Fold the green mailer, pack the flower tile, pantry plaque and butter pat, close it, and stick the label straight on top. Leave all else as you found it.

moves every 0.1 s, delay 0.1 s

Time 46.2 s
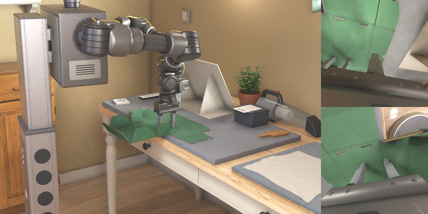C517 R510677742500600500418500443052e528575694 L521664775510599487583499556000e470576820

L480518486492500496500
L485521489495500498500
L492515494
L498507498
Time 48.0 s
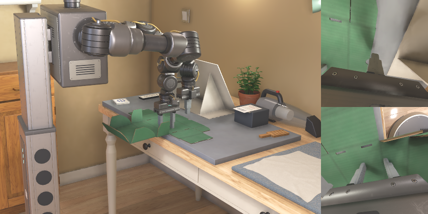C517 R510677742500600500418500443052e528575694 L536675786500600500582500558000e482580796

L501512501
L501506501
L502503501
hold
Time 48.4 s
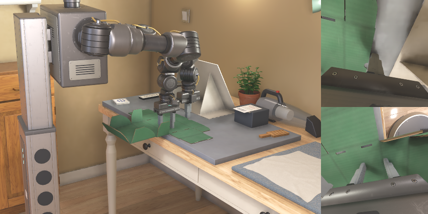C517 R510677742500600500418500443052e528575694 L536678786500600500582500557000e482582795

hold
L498503498
L495503496
L494503496
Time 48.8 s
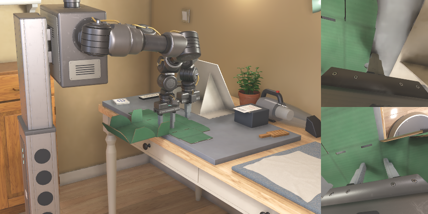C517 R510677742500600500418500443052e528575694 L536678786501600501582499558000e482582796

L495503497
L496499497
L496494497
L495488496
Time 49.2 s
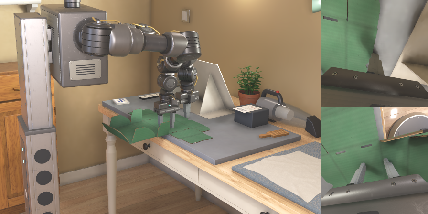C517 R509677742500600500418500443052e528575694 L535677786501600501582498558000e481581799

L493484494
L491481492
L488480490
L484482486495500500500
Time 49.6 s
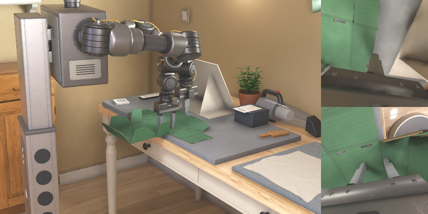C517 R509677742500600500418500442052e528575694 L533669784502600502582497558000e480576804

L480485484492500498500
L474491480489501496500
L470497477488501495500e476504537
L469508477488501495500e474513533
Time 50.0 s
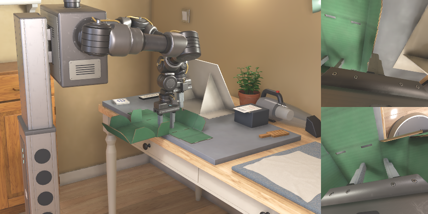C517 R509677742500600500418500442052e528575694 L524663778509599491581498558000e472575818

L474514481489501495500
L479520485492501497500
L483523488495500499500
L490517493498500500500
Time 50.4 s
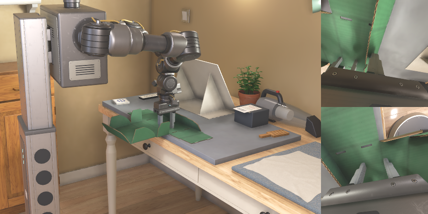C517 R509677742500600500418500442052e528575694 L515669771515597480582499558000e464582825

hold
L498507499
hold
L499506500
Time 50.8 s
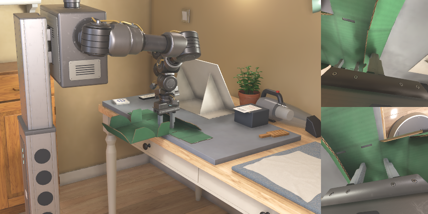C517 R509677742500600500418500442052e528575694 L514670771516597480581499558000e463583826

hold
hold
hold
hold
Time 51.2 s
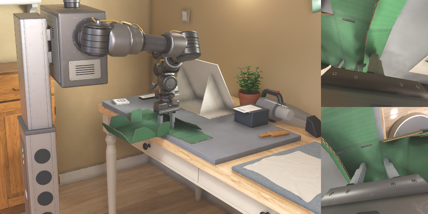C517 R509677742500600500418500442052e528575694 L514670771515597480582499558000e463583826

L508494507
L517484515
L526486525
L528497531
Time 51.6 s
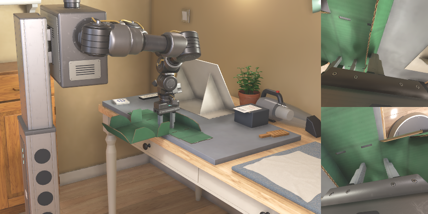C517 R509677742500600500418500442052e528575694 L520666776515597479582500558000e464579826

L524508537500499500500
L515514540
L499516538
L487517536
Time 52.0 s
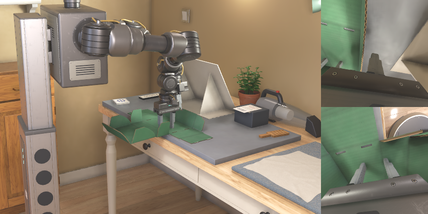C517 R509677742500600500418500442052e528575694 L525670791515597479581500558000e463580827

L481517534e480504519
L479516530
L469511516
L459507500
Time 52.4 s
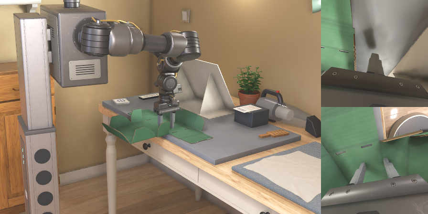C517 R509677742500600500418500442052e528575694 L515676802515597480581500558000e453582835

L461502491
L469501488
L476502484
L481502479e496502502
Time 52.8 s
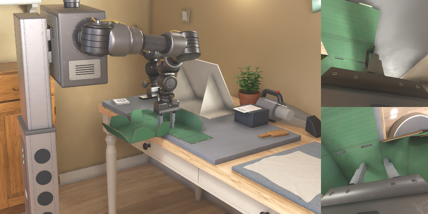C517 R509677742500600500418500442052e528575694 L501676797516597480581499559000e444584841

L489501473e504502497
L496501469e512504491
L504501470e516505488
L510501475e518504486
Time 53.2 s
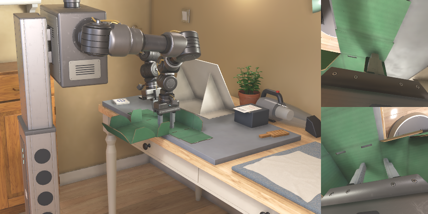C517 R509677742500600500418500442052e528575694 L498676785515597480581499558000e448585839

L516501480e519503485
L519501484e519500485
L521501489e517500486
L522500494
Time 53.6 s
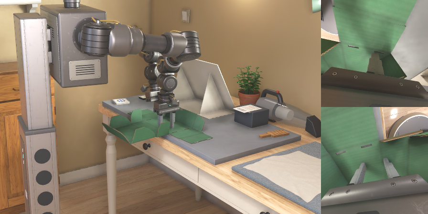C517 R509677742500600500418500443052e528575694 L505676778515597480581500559000e455586833

L520501499
L517500502
L511500502
L506500501
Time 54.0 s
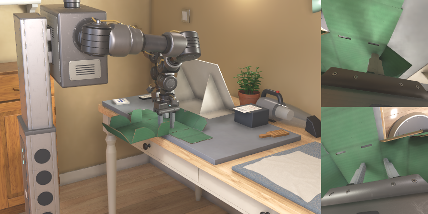C517 R509677742500600500418500443052e528575694 L511676778515597480581500558000e459586830

hold
hold
hold
L484500506
L467499513
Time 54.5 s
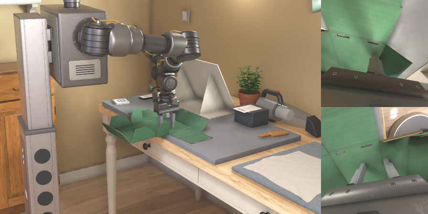C517 R509677742500600500418500443052e528575694 L511676778515597480581500558000e457586831

R501510500 L463492523
R501506500500501500488 L470481527500501501540
R502487501502501501500 L482465517502501503540
R504464501505500502500 L491454502505501505540e509462502
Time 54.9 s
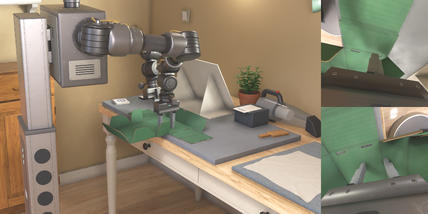C517 R509677742500600500418500443052e528575693 L497670787515597480581499558000e446581841

R507445502506500503500 L503456481509500506540
R511445500506500504460 L512469465510500507540e554467460
R526461504506500504500 L521485455511500508534e564468442
R544479508505500504500 L526498455510500508500e562473433
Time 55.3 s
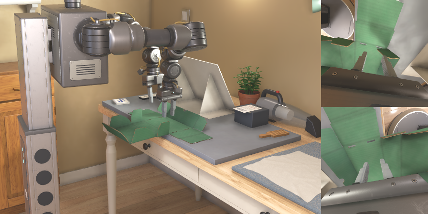C517 R513657742496600508418501443019e534561684 L499655778507599491582499558058e465566828

R554493511505500504500 L523519463508500506500
R557497511505499504500 L516535475504500503500e528514457
R556498512505499504500e501502499 L506542487e514523474
R555499512505500503500e497503507 L502538496e505528487
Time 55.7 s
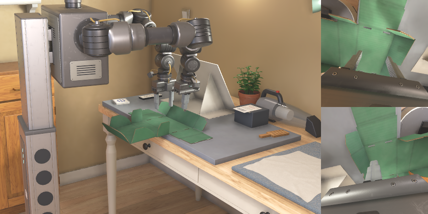C517 R535654746490598515418500442000e536561680 L508664764500600500581500558070e478568809

R552504511505500502500e494508514 L500534500e499529496
R545513509504500502500 L500530500500500500500e499525495
R529527505 L500523500
R512540502501500500500 L500517500
